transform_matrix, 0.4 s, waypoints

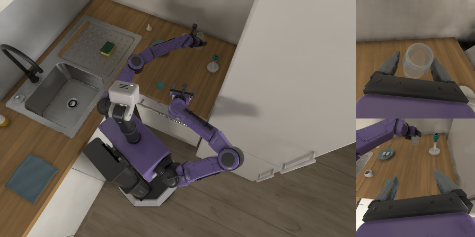R 436 44 1083, 74 46 -49, 53 -85 0, 94. L 844 278 973, 82 3 -58, 4 -100 0, 81. Base. Camera -39 -360 2112, 29 27 -92, 70 -71 2
right matrix: 0.415 0.533 0.737 0.436 0.265 -0.846 0.463 0.044 0.870 0.003 -0.492 1.083; gripper: 0.094
left matrix: 0.575 0.042 0.817 0.844 0.024 -0.999 0.034 0.278 0.818 0.001 -0.576 0.973; gripper: 0.081
base: 0.000 0.000 0.000

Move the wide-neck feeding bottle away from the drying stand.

left matrix: 0.574 0.043 0.818 0.848 0.024 -0.999 0.035 0.279 0.819 0.000 -0.574 0.966
